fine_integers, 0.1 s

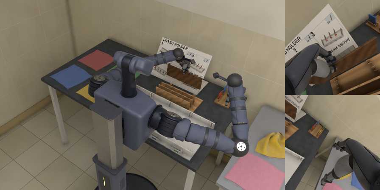R 486 -370 319, 0 0 -100, 100 0 0, 96, tips 15 -12 123, 21 106 124, 4 106 125, -13 107 122, -28 104 102. L 714 34 181, 0 0 -100, -100 1 0, 0, tips 15 -39 124, 23 -54 126, 7 -54 125, -10 -42 56, -22 -42 51. Base. Camera -742 -638 1336, 62 43 -66, 59 -81 2
48556,-36978,31856,-22202,-22219,4,9600,1493,-1203,12306,2112,10564,12424,394,10632,12533,-1255,10667,12163,-2816,10435,10223,71411,3418,18092,-22122,22304,-47,33,1511,-3878,12408,2348,-5415,12560,686,-5409,12539,-1012,-4245,5598,-2203,-4197,5104,0,0,0

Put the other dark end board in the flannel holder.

48534,-36980,31862,-22206,-22220,2,9600,1492,-1200,12307,2113,10562,12425,393,10631,12533,-1256,10666,12164,-2816,10434,10224,70881,2888,18172,-21828,22593,-43,0,1809,-6372,11324,2075,-4163,12046,547,-4166,11933,-1060,-4194,5657,-2165,-4198,5090,-1,0,2
